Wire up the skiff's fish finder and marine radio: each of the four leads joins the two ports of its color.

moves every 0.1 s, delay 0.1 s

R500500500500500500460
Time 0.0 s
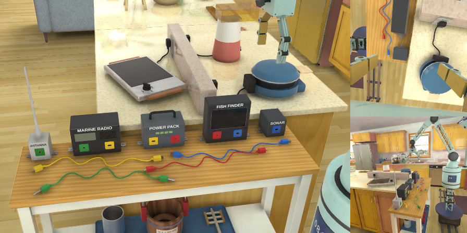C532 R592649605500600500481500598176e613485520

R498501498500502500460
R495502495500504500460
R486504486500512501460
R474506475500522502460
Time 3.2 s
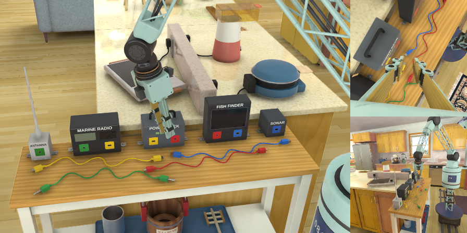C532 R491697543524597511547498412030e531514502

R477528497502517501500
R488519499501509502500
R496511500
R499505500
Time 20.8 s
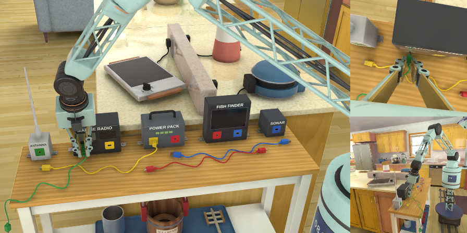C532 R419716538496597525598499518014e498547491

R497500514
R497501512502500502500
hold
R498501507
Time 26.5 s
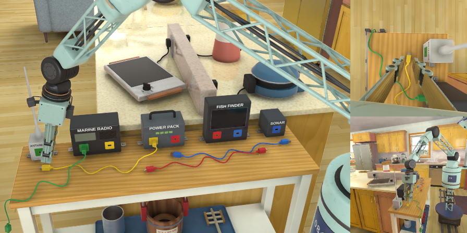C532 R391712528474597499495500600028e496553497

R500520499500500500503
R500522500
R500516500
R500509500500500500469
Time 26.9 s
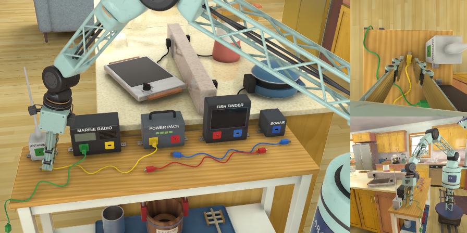C532 R391721527474597499495500600031e494558498

hold
R500501500
hold
hold
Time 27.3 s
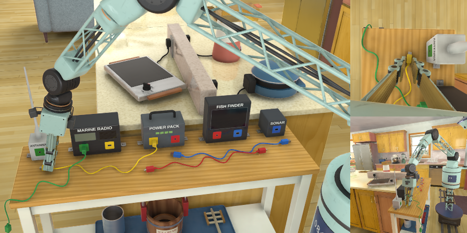C532 R391722527474597499495500600014e493560498

hold
R500499500
R500496500
R501490500
R504477501500503500500
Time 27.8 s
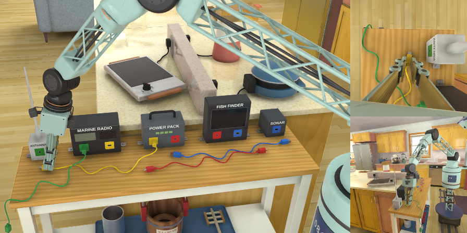C532 R391722527474597499495500600014e494559498

R509466502500507500500
R520465504500515500500
R529473505500523499500
R533483506500526498500
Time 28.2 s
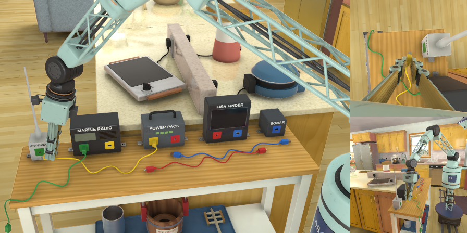C532 R396709528473596502507500600014e499547496

R532491506500525498500
R531498506500525498500
R531499505500525498500
R531500505500524498500
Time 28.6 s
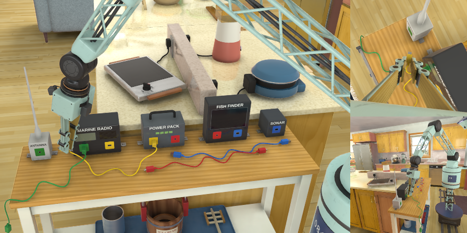C532 R410704531475596511544501590014e506536493

R530502506500524498500
R530503506500525498500
R532506506500525498500
R532508506501526498500
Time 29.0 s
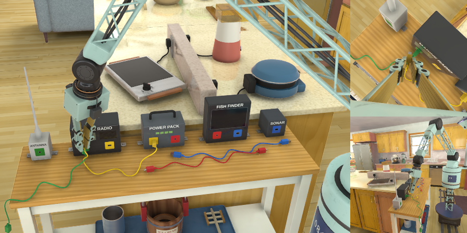C532 R423704533481596518574502568014e509531491

R532509507501526498500
R532513509500526498500
R530517512500524498500
R521518511500517498500
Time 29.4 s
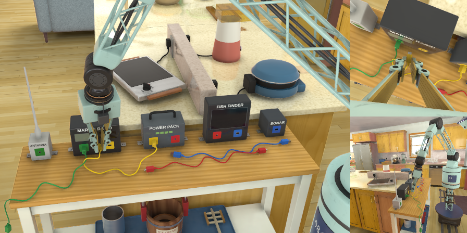C532 R437708535490597524594501535014e510531491

R510513509501509499500
R503509506501504499500
hold
hold
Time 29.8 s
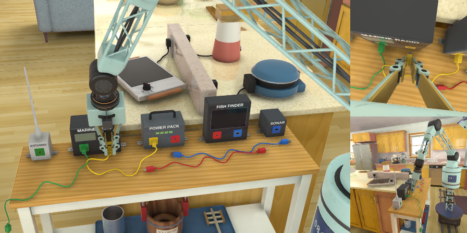C532 R443715539495597525598500518014e508534494

R500500500
hold
hold
R499500501
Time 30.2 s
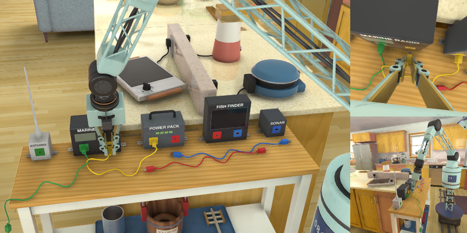C532 R443715540495597526598500518014e508535494

R499500503
R499500507
R498500510500500501500
R498500511
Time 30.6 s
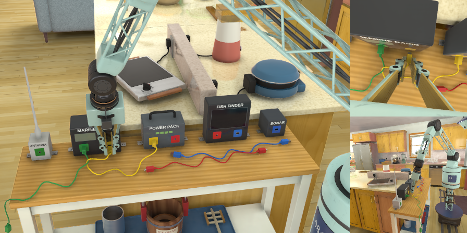C532 R443715541496597526598500518014e508535495

R498500511
R498500511
R497500511
R497500510
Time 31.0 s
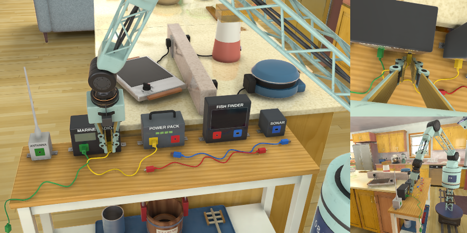C532 R442715544495597524598500518014e508536497

hold
R498501507
R499500503
R500500501
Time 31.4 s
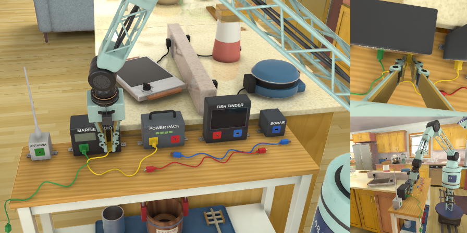C532 R442715545495597524598501518014e508536498

R500500500
hold
hold
R500500500500500500514
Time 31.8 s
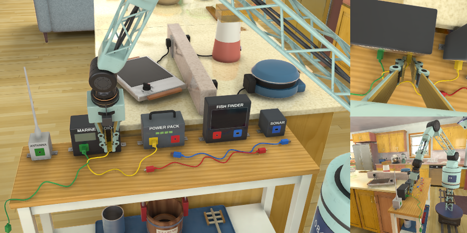C532 R442715545494597525598501518014e508536498

hold
hold
R500500500
hold
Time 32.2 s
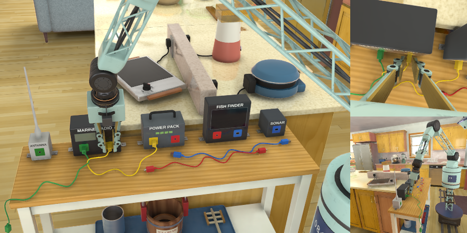C532 R442715545494597525598501518028e508536497

hold
R500498500
R501495498
R500489494500499499500
R497482489500498499500
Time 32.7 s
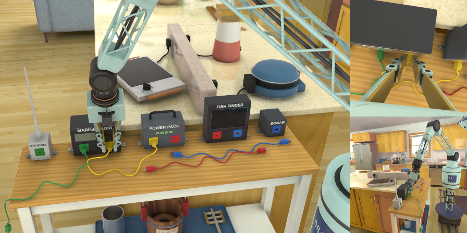C532 R442714544494597525598501518028e508535497

R488480482499493500500
R477484473497485499500
R465492467496479498493
R458499465495476498500
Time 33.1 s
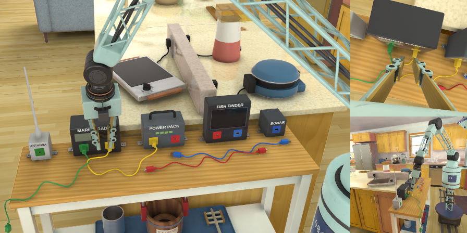C532 R437706537492597523595501530028e510530492

R454503464495474498500
R453504463495473497500
R452504461495473497500
R452505461495473497500
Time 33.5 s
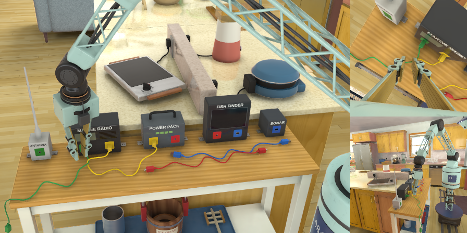C532 R417706521491599514578499563021e503537486

R452505462495472498500
R452505462496472498500
R452505462496472497500
R452507462497473497500
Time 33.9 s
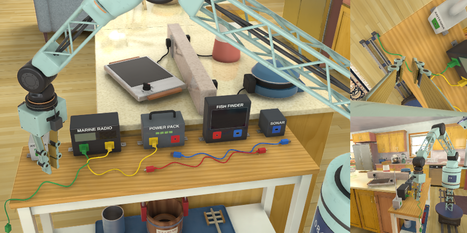C532 R397708505494600504546499589021e492551479

R457509466498476497500
R466511473499480498500
R475514481499486500500
R486513490499492501500
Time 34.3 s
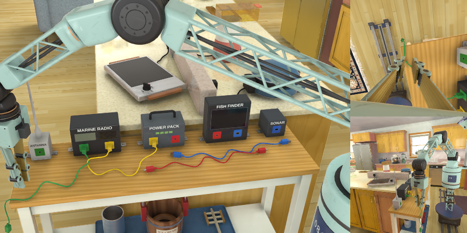C532 R378711491501600501511499599021e481572472

R494510496
R498506499499499502500
R499503500
hold
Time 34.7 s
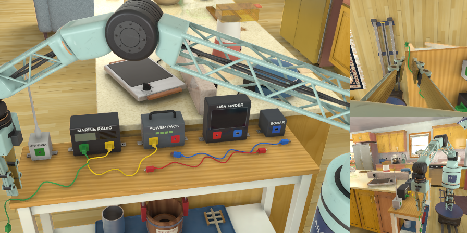C532 R374715488501600500503500600021e478579471

hold
R501506501
R501513501
R500519500
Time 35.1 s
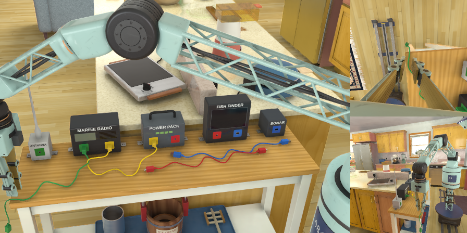C532 R374716488500600499503501600021e478578471

R500520500
R500515500
R500509500
R500502500501500501500
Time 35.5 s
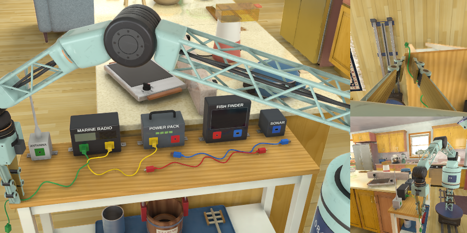C532 R374724488500600499503501600021e477583472

R500501500501500501479
hold
hold
hold
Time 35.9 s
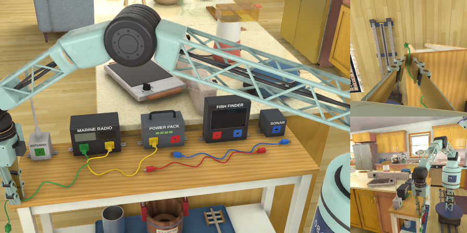C532 R374724488499600500503500600018e477583471

hold
hold
hold
hold
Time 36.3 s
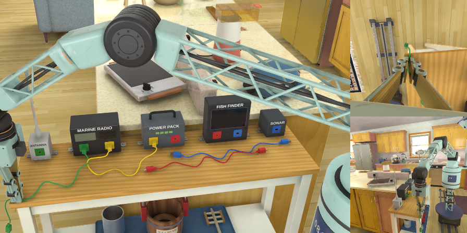C532 R374725488499600500503500600003e477583471

R500499500
R500497500
R500492500
R500481501
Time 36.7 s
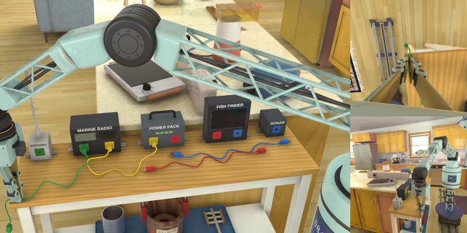C532 R374724488499600500503500600003e477583471

R500469501
R500460503
R499457505500501499500
R498457508499502499500
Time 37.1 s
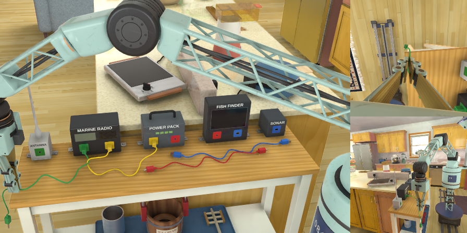C532 R374712489498600501503500600003e480574471

R499459510499503499500
R501466512500506499500
R505475512500510499500
R511487513500512499500
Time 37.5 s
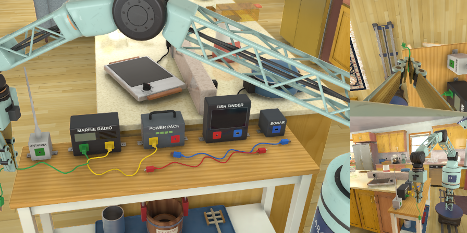C532 R374694493499600500509500600003e483567473

R517494514500512499500
R522499515500512500500
R526501516500513500500
R528504516500513499500
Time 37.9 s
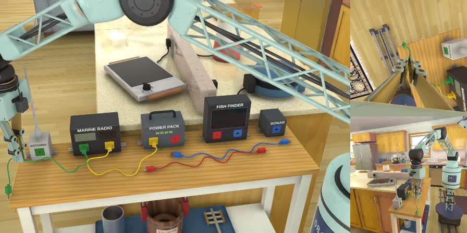C532 R381691499499600500527500596003e488558476

R528509515500513499500
R528517514500512499500
R528522512500512499500
R528528510500510499500
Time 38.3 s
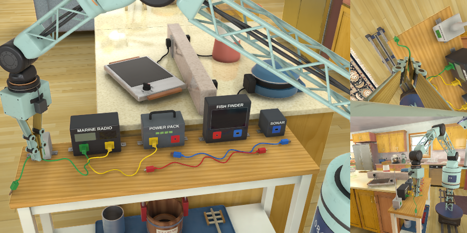C532 R393695505498600500545501589003e493550480

R528532508500507499500
R528532507500504499500
R526531506500502499500
R521530504
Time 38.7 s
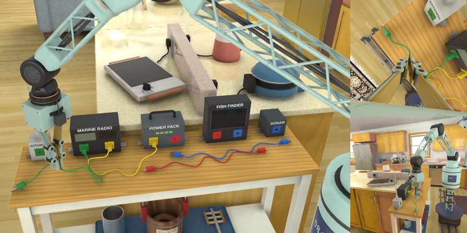C532 R406708509499600500555501583003e495549484

R515529502
R509523501
R504516501
R501509500
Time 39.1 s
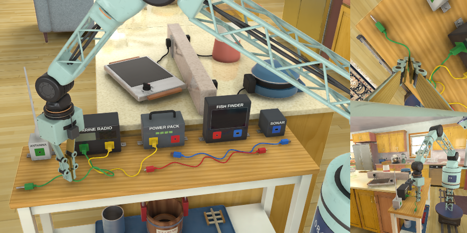C532 R413721510499600500556501583003e493552487

R500505500
hold
hold
R500500500500500500520
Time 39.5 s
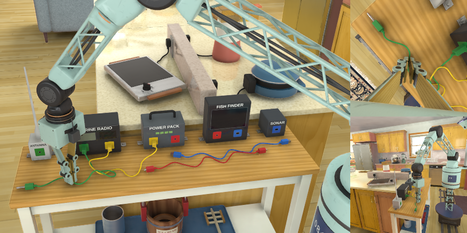C532 R413723510500600500556500583003e492554487

hold
hold
hold
hold
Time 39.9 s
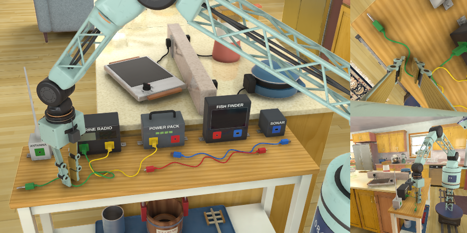C532 R413723510500600500556500583024e492554487

hold
R500499500
R500496500
R499492500
R496484499501498501500
R491477497501493502500
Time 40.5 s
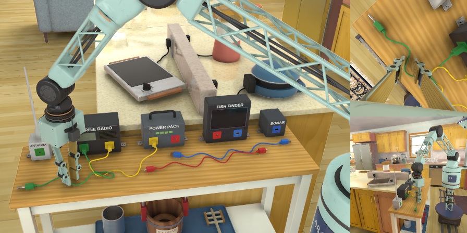C532 R413722510499600500556500583024e493553487

R479475494503483505500
R466479492504474508506
R459486490503470509500
R459490491502470510500
